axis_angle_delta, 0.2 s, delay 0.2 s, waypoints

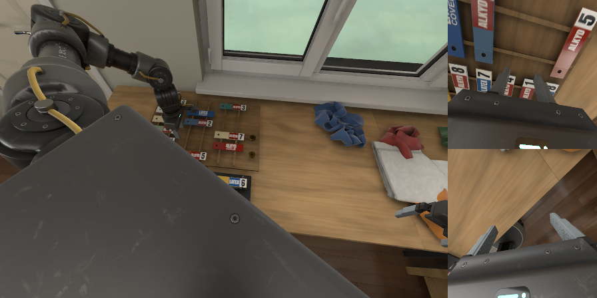R 517 -357 895, 0 0 -100, 0 -100 0, 110. L 339 503 795, 0 0 -100, -83 -55 0, 50. Head 40 60. Camera 101 43 1460, 38 32 -87, 64 -77 0

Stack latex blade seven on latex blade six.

right position: 0.0 0.0 0.0; rotation: 0.01 0.01 -1.00 0.8
left position: 0.9 6.5 -0.8; rotation: 0.20 -0.39 0.90 0.6
head: -0.1 -0.1
